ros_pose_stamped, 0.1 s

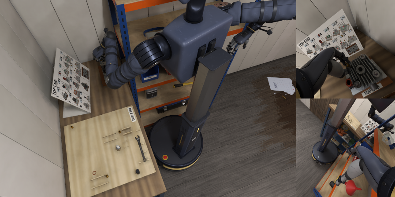R 17 -466 242, 0 0 -100, 13 99 0, 96, tips 15 -12 123, 21 106 124, 4 106 125, -13 107 122, -28 104 102. L 579 287 188, 9 -5 -99, -37 -93 1, 13, tips 15 -32 124, 24 -59 126, 7 -60 126, -10 -40 66, -22 -39 60. Base. Camera -428 561 1135, 46 -30 -83, -59 -81 -4
right_pose: {position: {x: 0.0168, y: -0.4660, z: 0.2417}, orientation: {x: -0.066, y: -0.998, z: -0.002, w: 0.001}}
right_gripper: {position: 0.0960}
right_thumb: {thumb_x: 0.0150, thumb_y: -0.0120, thumb_z: 0.1231}
right_index: {index_x: 0.0211, index_y: 0.1057, index_z: 0.1242}
right_middle: {middle_x: 0.0040, middle_y: 0.1062, middle_z: 0.1253}
right_ring: {ring_x: -0.0125, ring_y: 0.1067, ring_z: 0.1216}
right_little: {little_x: -0.0281, little_y: 0.1044, little_z: 0.1022}
left_pose: {position: {x: 0.5791, y: 0.2869, z: 0.1878}, orientation: {x: 0.980, y: -0.190, z: 0.051, w: 0.016}}
left_gripper: {position: 0.0126}
left_thumb: {thumb_x: 0.0154, thumb_y: -0.0315, thumb_z: 0.1243}
left_index: {index_x: 0.0243, index_y: -0.0587, index_z: 0.1261}
left_middle: {middle_x: 0.0066, middle_y: -0.0595, middle_z: 0.1258}
left_ring: {ring_x: -0.0100, ring_y: -0.0398, ring_z: 0.0660}
left_little: {little_x: -0.0217, little_y: -0.0389, little_z: 0.0598}
base: {forward: 0.0000, left: 0.0000, turn_left: 0.000}

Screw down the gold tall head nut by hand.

right_pose: {position: {x: 0.0170, y: -0.4660, z: 0.2417}, orientation: {x: -0.066, y: -0.998, z: -0.002, w: 0.001}}
right_thumb: {thumb_x: 0.0149, thumb_y: -0.0119, thumb_z: 0.1231}
right_index: {index_x: 0.0211, index_y: 0.1056, index_z: 0.1243}
right_middle: {middle_x: 0.0039, middle_y: 0.1062, middle_z: 0.1253}
left_pose: {position: {x: 0.5793, y: 0.2866, z: 0.1877}, orientation: {x: 0.980, y: -0.190, z: 0.050, w: 0.017}}
left_gripper: {position: 0.0065}
left_thumb: {thumb_x: 0.0154, thumb_y: -0.0355, thumb_z: 0.1243}
left_index: {index_x: 0.0241, index_y: -0.0564, index_z: 0.1258}
left_middle: {middle_x: 0.0066, middle_y: -0.0572, middle_z: 0.1252}
left_ring: {ring_x: -0.0101, ring_y: -0.0403, ring_z: 0.0658}
left_little: {little_x: -0.0215, little_y: -0.0388, little_z: 0.0598}
